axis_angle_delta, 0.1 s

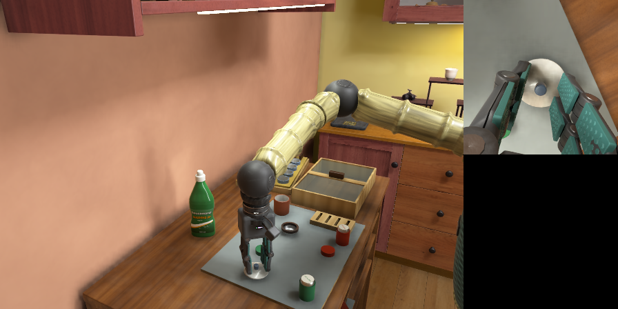R 609 270 798, -1 0 -100, 70 71 -1, 34. Camera 224 939 1408, 52 -77 -38, -83 -55 -2

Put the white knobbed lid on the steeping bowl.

position: 0.0 0.0 -0.5
